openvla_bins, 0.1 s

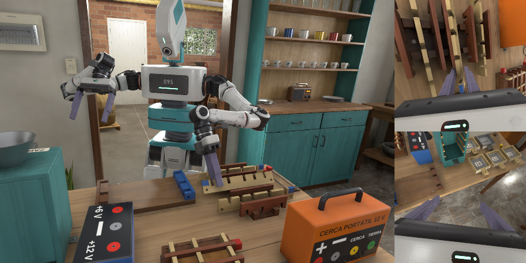R -429 -54 943, -15 95 -28, -98 -10 18, 128. L 72 184 855, 25 96 -13, 31 -21 -93, 27. Base. Camera 486, 4 -95 -31

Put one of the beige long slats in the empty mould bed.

128 128 128 128 128 128 255 128 128 128 128 128 128 0 128 128 128
